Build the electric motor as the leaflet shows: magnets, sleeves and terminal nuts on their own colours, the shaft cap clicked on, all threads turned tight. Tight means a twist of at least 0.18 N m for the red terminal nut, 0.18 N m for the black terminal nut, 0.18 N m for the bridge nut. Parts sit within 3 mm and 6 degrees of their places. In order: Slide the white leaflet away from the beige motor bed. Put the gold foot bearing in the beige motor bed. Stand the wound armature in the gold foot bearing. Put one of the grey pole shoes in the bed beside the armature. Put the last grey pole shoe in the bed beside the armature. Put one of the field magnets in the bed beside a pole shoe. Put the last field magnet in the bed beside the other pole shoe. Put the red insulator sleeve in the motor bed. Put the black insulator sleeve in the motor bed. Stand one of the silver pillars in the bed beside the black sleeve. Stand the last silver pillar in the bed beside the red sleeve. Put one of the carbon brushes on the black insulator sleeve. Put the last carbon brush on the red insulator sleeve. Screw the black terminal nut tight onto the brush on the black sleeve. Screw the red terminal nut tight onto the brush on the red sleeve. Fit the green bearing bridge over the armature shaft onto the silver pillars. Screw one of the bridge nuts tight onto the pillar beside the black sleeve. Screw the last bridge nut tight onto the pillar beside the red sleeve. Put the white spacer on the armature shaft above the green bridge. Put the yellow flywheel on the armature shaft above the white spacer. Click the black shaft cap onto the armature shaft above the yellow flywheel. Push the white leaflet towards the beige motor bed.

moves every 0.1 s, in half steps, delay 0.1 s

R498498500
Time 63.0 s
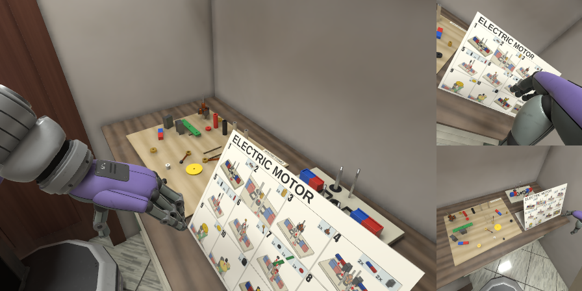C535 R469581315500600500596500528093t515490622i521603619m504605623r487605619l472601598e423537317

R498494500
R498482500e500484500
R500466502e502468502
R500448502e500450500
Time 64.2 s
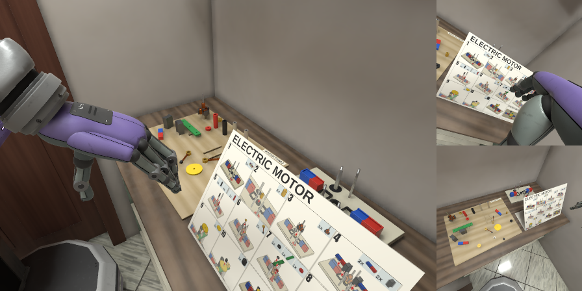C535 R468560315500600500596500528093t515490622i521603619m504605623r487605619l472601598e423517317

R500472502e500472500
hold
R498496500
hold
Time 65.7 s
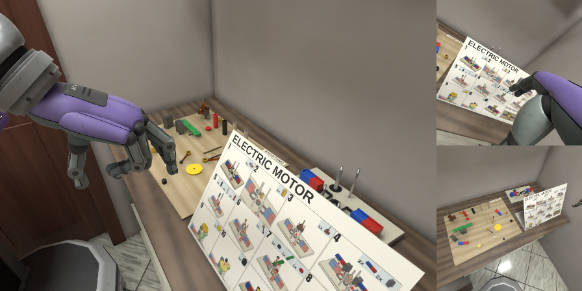C535 R469555315500600500596500528093t515490622i523603619m506605623r491534587l479537583e423512317

R500498504498500500500t500502500i500499500m500499500r501498494l502498495
R506498528484496501500t500505500i500496501m500495500
R512498561466492502500t500508500i500493502m500492500r500499496
R521500605444486504500t500510500i500491503m500490500
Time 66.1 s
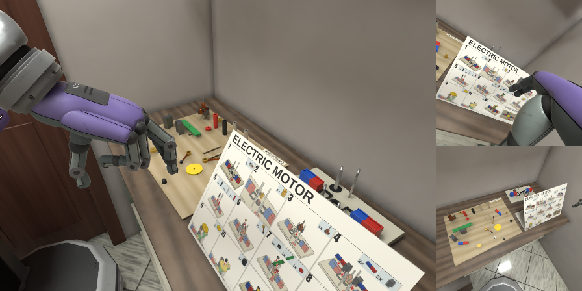C535 R469556316500600497596501528093t515492622i523602619m506603623r491532579l482532571e423511319

R529502634426478503500t500510500i500491503m500489500
R532504654414472501500t500511500i500491502m500489500
R532504656410466500500t500511500i500491501m500489500
R530518652414462497500t500509500i500491500m500489500
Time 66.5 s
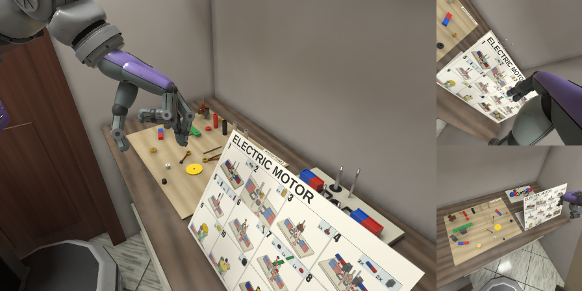C535 R474556337501589455591518536071t515505622i523591623m506590623r491531579l482532571e427512354

R527536645418460495500t500507500i500490500m500489500
R522562621430462494500t500505500i500490500m500489500
R518586599444466496500t500505500i500489500m500495500
R515606573458472497500t500506500i500496500m500495500
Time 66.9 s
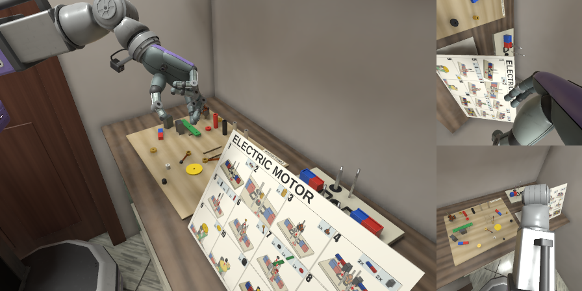C535 R480561363519553417582538543047t515515622i523578623m506576623r491531579l482532571e425526391

R510616556470478498500t500507500i500496500m500496500
R504618538480484497500t500499500i500499500m500499500
R504616528486488497500t501507498i500492499m500493498r500500498l501500499
R501614518490492499500t500501500i500498500m500499500r500500499l501500500
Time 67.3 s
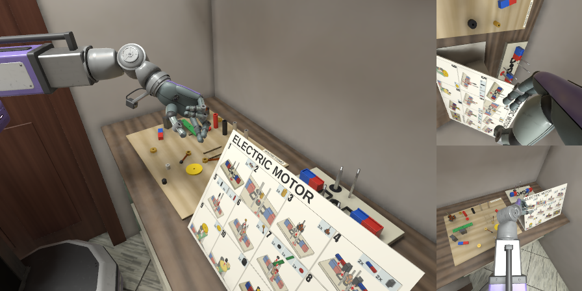C535 R483582375533532411576547545035t515521622i523572623m506571623r491531579l482532571e423549404

R501614512494494500500t500504500
R501612508496496500500t500511498i500496499m500496499r500499498l501500499
R500606506498496500500t500502500i500501500m500501500r500500499l500500501
R498590504
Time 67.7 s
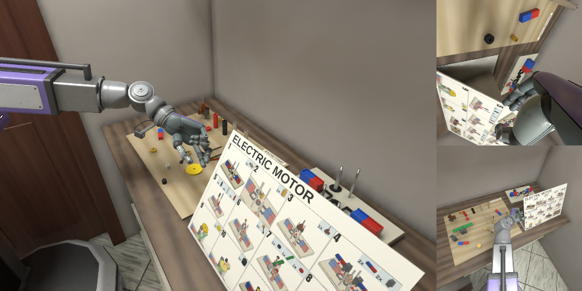C535 R484603378537526411575549545027t515526622i523568623m506568623r491531578l482532570e422569407

R498570500
R498540498
R498516498
hold
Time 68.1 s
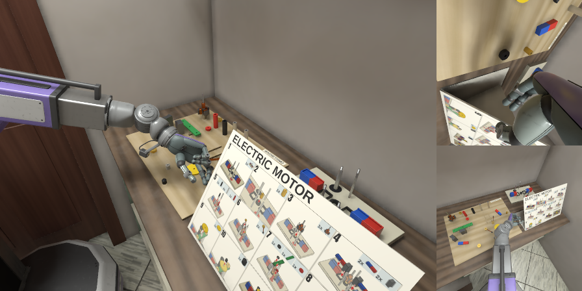C535 R484618378538525411574549545029t515526622i523570623m506570623r491531578l481532571e423581407

R498500500500500500500
hold
R500498498
R501500492
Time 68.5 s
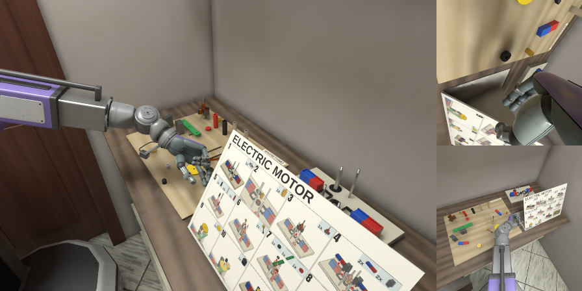C535 R484618379538525411574549546029t515526622i523570623m506570623r491531578l481532571e423582407

R507504478
R512508465
R515510457
R515510455t500503500i500497500m500497500
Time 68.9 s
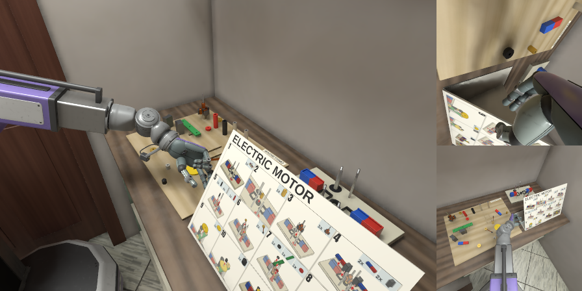C535 R485619375538525411574549545029t515525622i523570623m506570623r491531578l481532571e424582404

R513510459t500504500i500496500m500496500
R510506469t500504500i500495500m500496500
R505502484t500504500i500495500m500496500
Rt500504500i500495499m500496500
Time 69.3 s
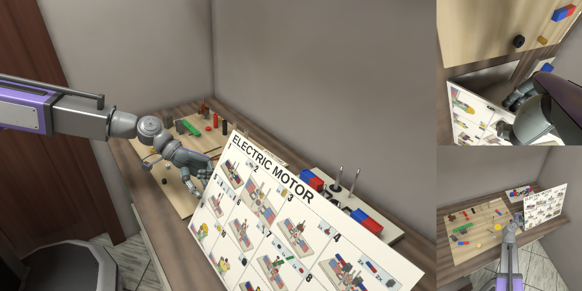C535 R488621368538525411574549545022t515529622i523566623m506566623r491531578l481532571e427584398

Rt499504500i500495499m500496500
Rt499504500m500496500
Rt500504500i500499500m500496500
Rt500504500m500496500
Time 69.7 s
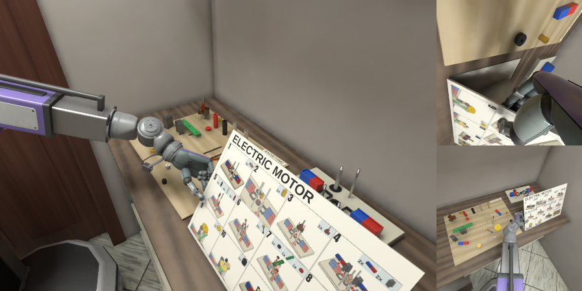C535 R488621367538525411574549545012t515534622i523560622m506561623r491531578l481532571e427584398

Rt500504500m500496500
Rt500504500i500499500m500495500
Rt500504500m500495500
Rt500504500m500501500
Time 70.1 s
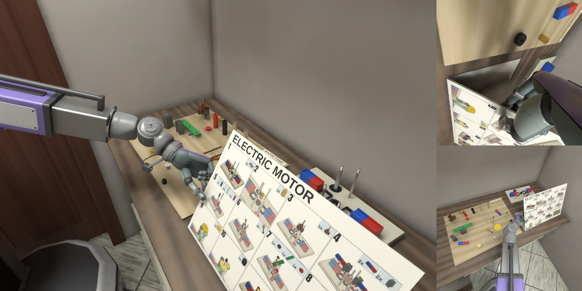C535 R488621367538525411574549546005t515538622i523560622m506557623r491531578l481532571e427584398

Rt500499500i500497499
Ri500496499
hold
Ri500502501
Ri500501500
Ri500497499
Ri500498500
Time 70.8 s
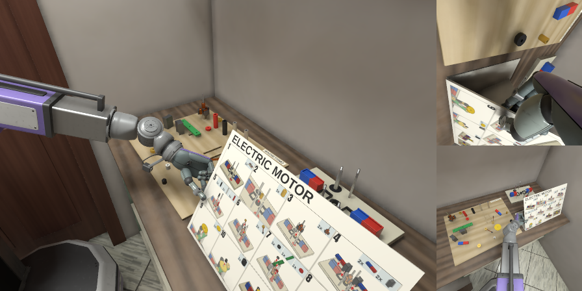C535 R488621367538525411574549545004t515538622i523557622m506558623r491531578l481532571e427584398

R498498498i500503501
Rt501506498i500505501m500497499l501501500
Rt501514495i499499500m500492497r500499496l501500497
Rt502519492i499494498m499489495l502499496
Rr500499496
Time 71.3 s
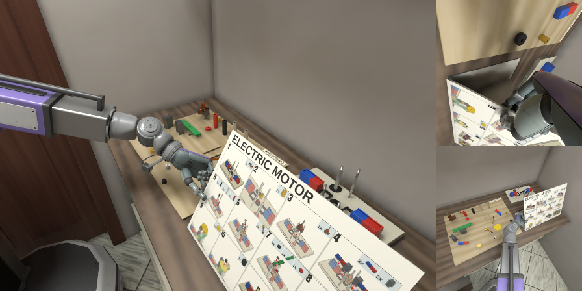C535 R488621367538525411574549545000t515542621i523558622m506556623r491531576l482532569e427584398

R498498498m499489495r500499496l502500496
R491498491500498500500r500499496l502500496
R483498479500496500500t502515493r500499496l501500496
R474498470500494500500r500499496l501499496
